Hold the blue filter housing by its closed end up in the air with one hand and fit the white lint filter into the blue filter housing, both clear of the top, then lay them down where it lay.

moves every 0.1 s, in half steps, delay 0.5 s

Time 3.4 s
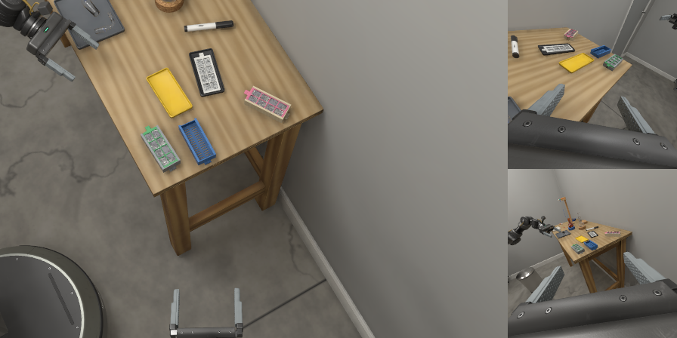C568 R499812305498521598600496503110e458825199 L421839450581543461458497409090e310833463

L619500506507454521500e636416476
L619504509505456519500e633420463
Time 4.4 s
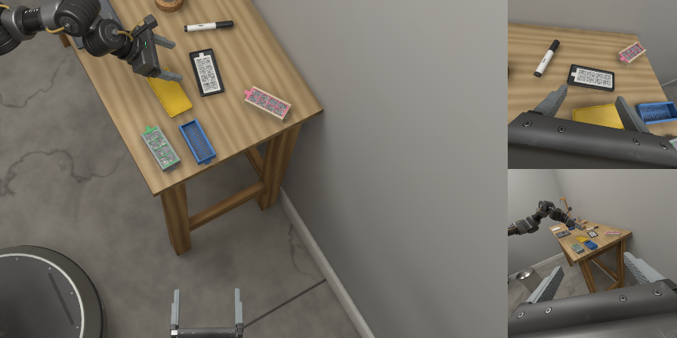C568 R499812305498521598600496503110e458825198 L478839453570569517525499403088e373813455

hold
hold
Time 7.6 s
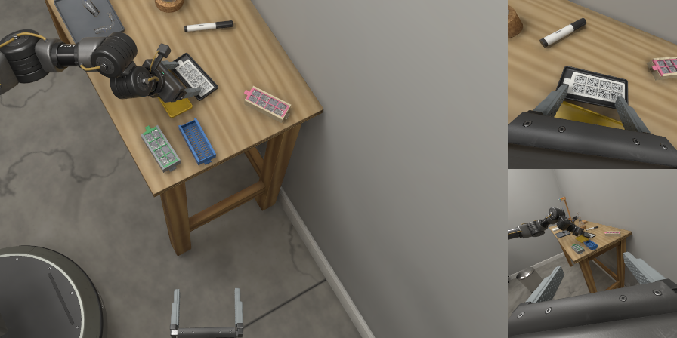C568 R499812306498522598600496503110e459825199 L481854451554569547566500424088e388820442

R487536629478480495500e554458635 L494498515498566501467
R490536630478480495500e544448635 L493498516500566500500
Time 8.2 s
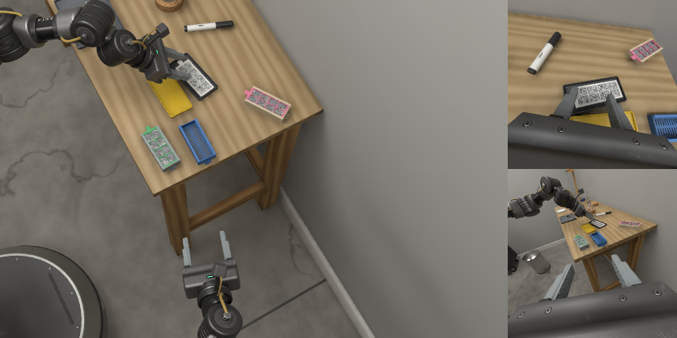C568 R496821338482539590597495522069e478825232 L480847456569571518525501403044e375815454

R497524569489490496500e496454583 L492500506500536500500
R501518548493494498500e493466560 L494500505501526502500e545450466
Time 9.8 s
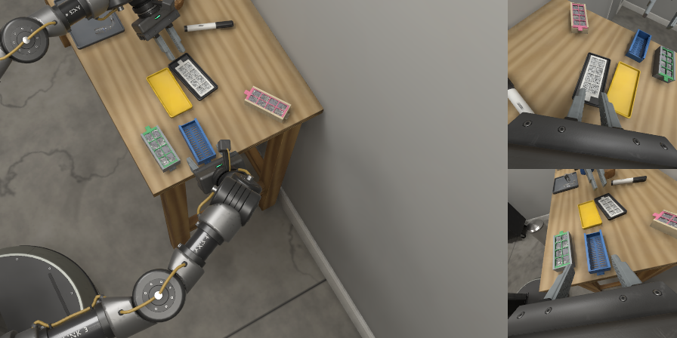C568 R495844393462563568588500548069e477800300 L475848464549572451430500429025e393799439

R500508503 L502504499
R499516508 L504512499
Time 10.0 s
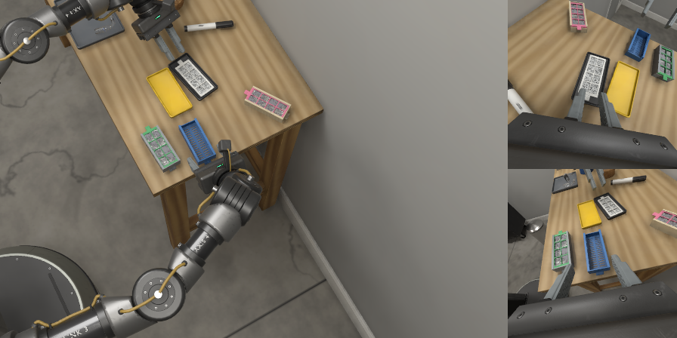C568 R495844393463563568588500548069e477800300 L475847463549572451430500429025e393798439

R500528513 L507520496e497510503
R500532516 L507526496
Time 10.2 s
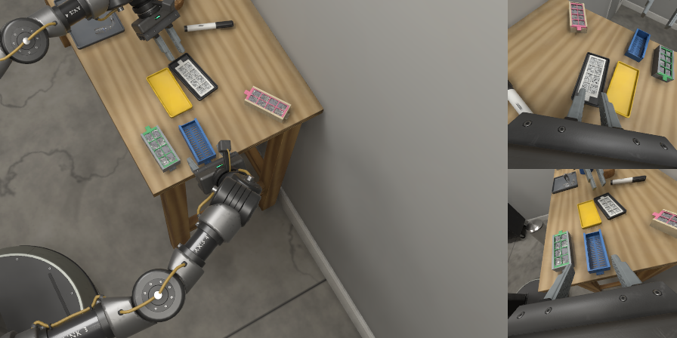C568 R495844393463563568588500548069e477800300 L475847463549572451430500429025e393798439

R500534516 L507524496
R499532514 L506524498
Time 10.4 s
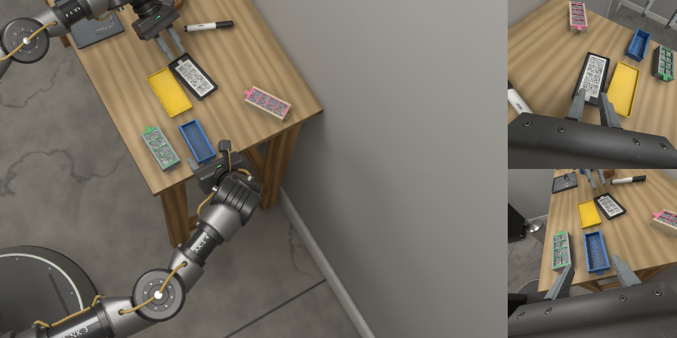C568 R495844393463563568588500548069e477800300 L475847463549572451430500429025e393799439

R500530510 L504520499
R498526507 L502518499
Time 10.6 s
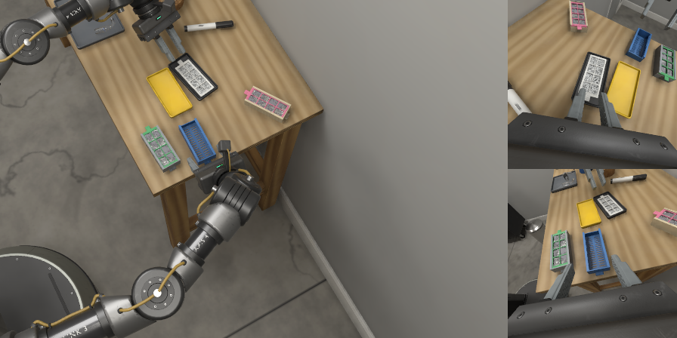C568 R495846394463563568588500548069e476800301 L475849463549572451430500429025e394799439

R497516505 L500512500
R498510504 L500506500
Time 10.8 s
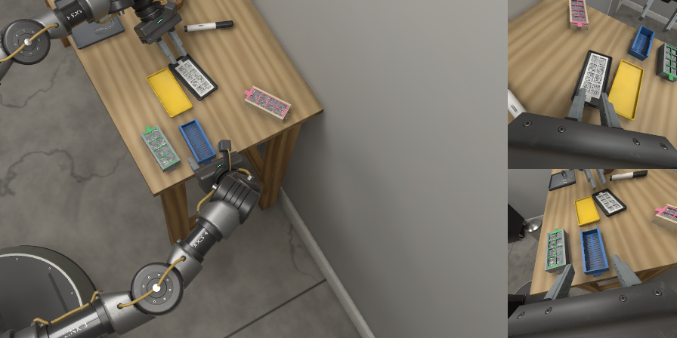C568 R495849396463563568588500548069e475802303 L476851463549572451430500429025e393800439

hold
R500502500
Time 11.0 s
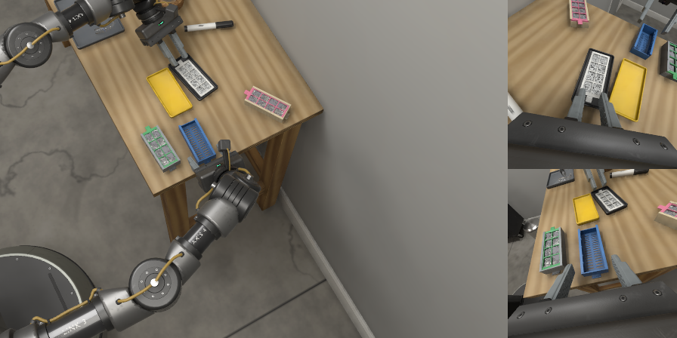C568 R495852397463563568588500548069e474803305 L477853463549572451430500429025e394802439

hold
R502500499500500500460 L500502500500500500475
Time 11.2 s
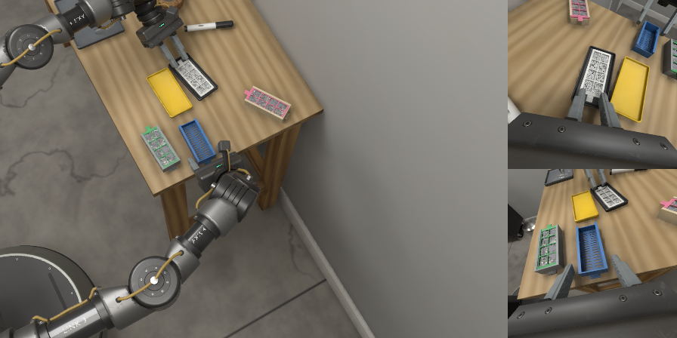C568 R495855398463563568588500548069e474804306 L477855463549572451430500429025e394804438

R500500500500500500460
R500500500500500500460
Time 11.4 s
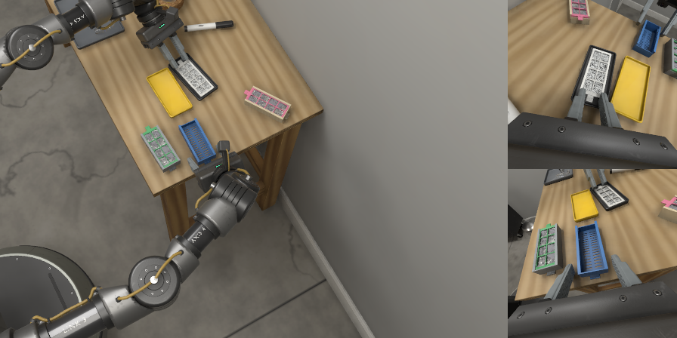C568 R494856398463563568588500548069e474805306 L477855463550572451430500429025e394805438

R500500500500500500460
R500500500500500500490
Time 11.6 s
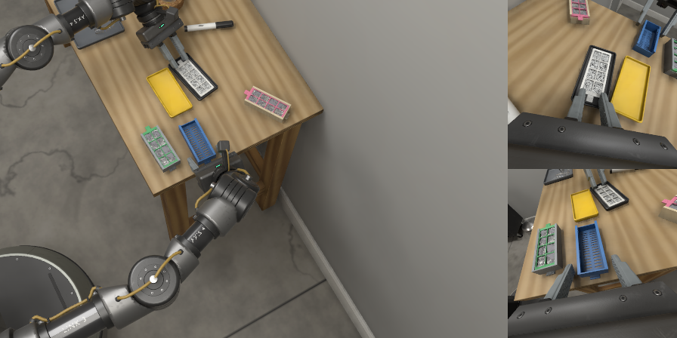C568 R494856398463563568588500548069e473805307 L477855463550572451430500429025e394805438

R500500500500500500490
R500500500500500500490
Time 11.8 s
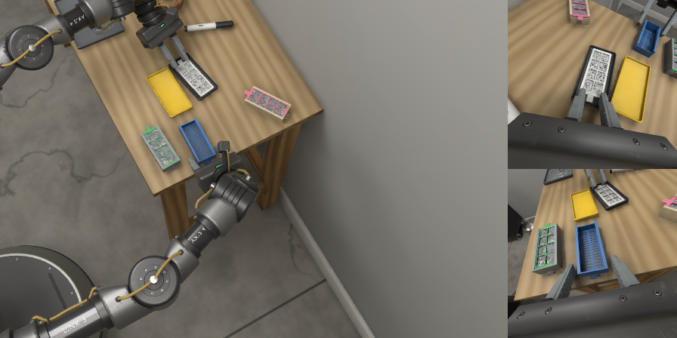C568 R494856398463563568588500548058e473805307 L477855463550572451430500429022e394805438

hold
hold
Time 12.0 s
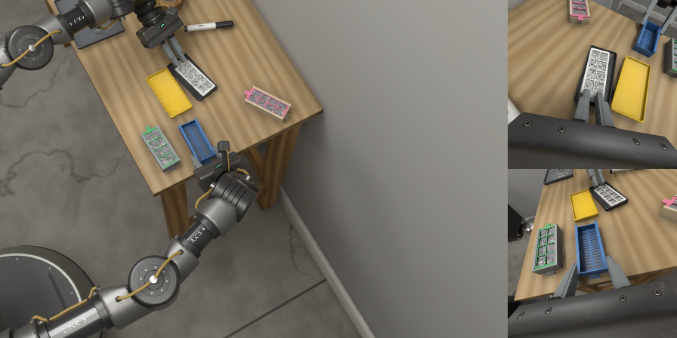C568 R494856398463563568588500548049e473805307 L477855463550572451430500429011e394805438

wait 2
R500484500 L499480498
R500468500 L495456497500502500500
R500444500 L483420488502506499500
R496430498 L468404477500512500500
R493420498 L452396467501518502500
R490420498e497456500 L442404457501524502500
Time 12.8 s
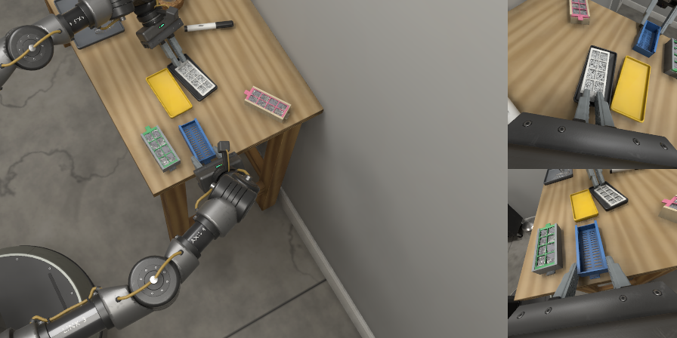C568 R494856398463563568588500548049e474805307 L477855463550572451430500428011e394805438

R489424496500498500500 L439412451501526502500
R486430496501496502500 L442422449498528501500
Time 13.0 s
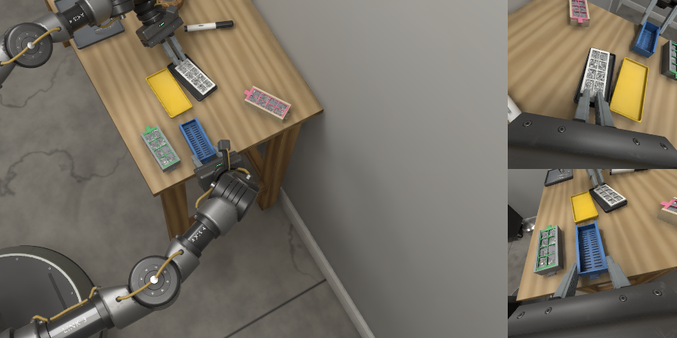C568 R495853398463563568588500548049e474804306 L477852463550572451430500429011e393802439

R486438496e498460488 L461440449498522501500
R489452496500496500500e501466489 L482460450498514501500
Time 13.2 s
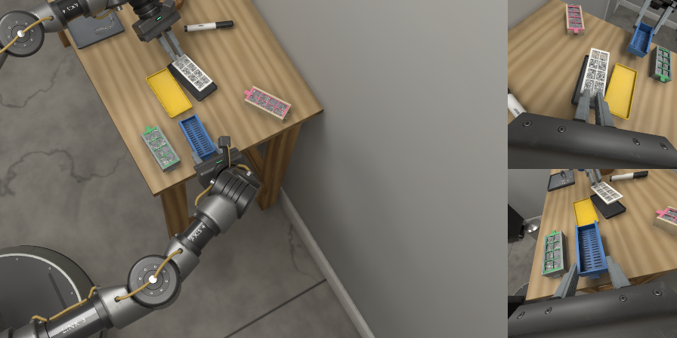C568 R495847398463563568588500548049e474800306 L474844461549572450428501431011e390793441

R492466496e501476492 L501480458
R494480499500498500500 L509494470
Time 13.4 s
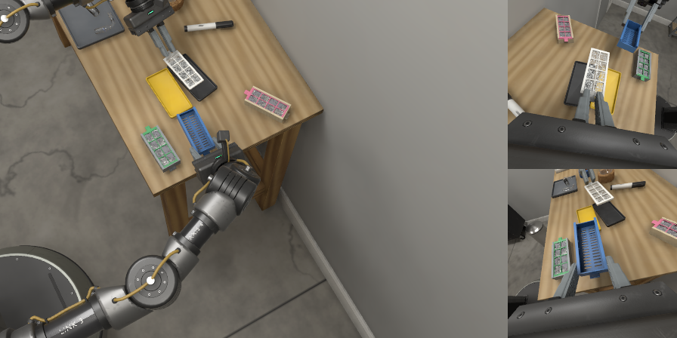C568 R494840398463563568588500548049e474796305 L469834457545572447423501436011e385783444

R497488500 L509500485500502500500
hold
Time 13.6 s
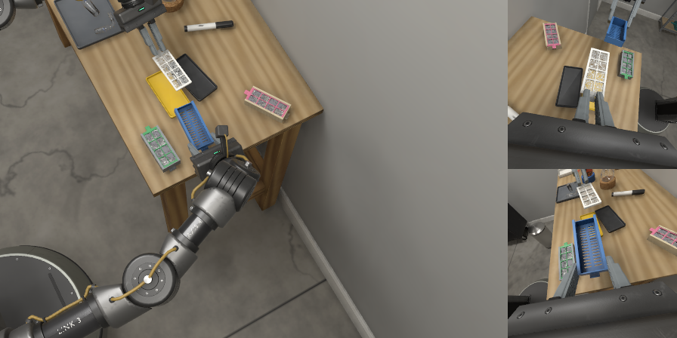C568 R493833397462563568587500549049e473792306 L464827453540572444418501443011e380776446

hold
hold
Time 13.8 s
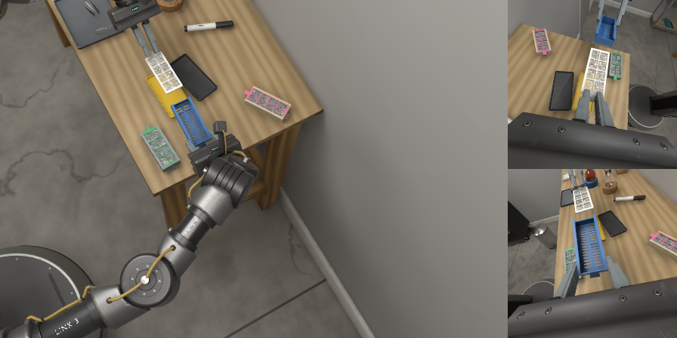C568 R491828397461563568587500550049e473788304 L462822448537572441415500447011e377772446

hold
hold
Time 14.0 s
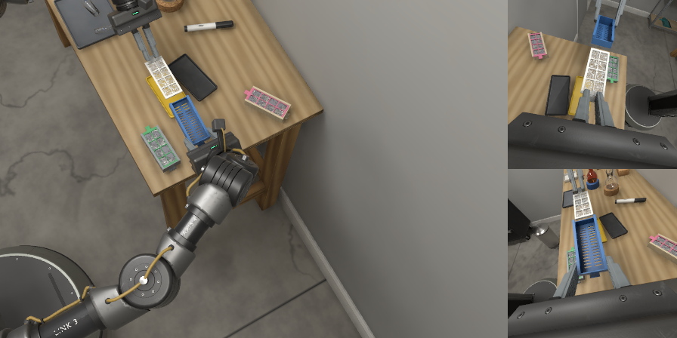C568 R491826397461563567586500550049e473787304 L462822445536572441415500448011e377771445

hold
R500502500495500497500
